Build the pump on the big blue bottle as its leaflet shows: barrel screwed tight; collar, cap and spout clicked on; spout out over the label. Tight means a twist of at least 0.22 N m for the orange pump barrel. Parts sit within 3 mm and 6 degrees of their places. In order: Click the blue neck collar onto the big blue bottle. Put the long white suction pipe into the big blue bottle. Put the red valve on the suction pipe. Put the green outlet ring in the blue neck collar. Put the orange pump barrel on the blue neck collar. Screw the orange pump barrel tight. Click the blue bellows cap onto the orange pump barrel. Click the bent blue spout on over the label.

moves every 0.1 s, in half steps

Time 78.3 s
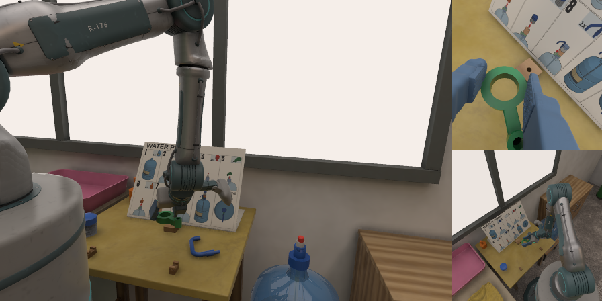C512 R463594445475570567594501534052e475453401

R623484466499542497500
R623484466501542498500
R623486468500544500500
R623488466498544499500
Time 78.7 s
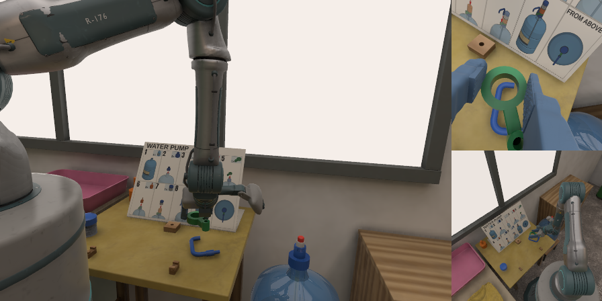C512 R489591438496570571600502504052e483451388

R623488466499542497500
R623488466499542497500
R625486466501544498500
R624488464498544499500
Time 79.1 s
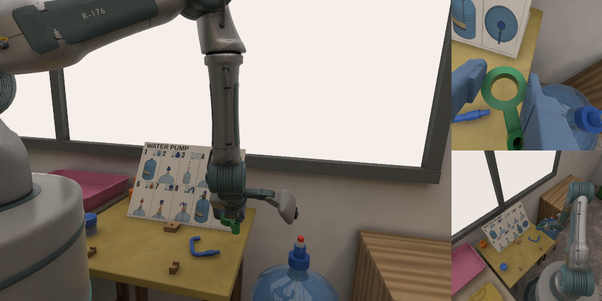C512 R515589431518570569597501474052e487450379

R624490464498542499500
R624490464499542497500
R624492464501540498500
R620494464501534498500
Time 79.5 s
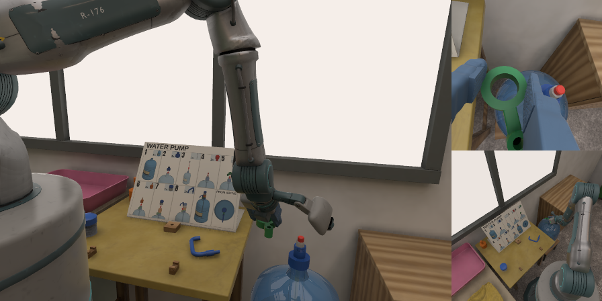C512 R542588423536571561585501448052e490451374

R617498466498526499500
R603504469498518499500
R582510475499512497500
R549514485
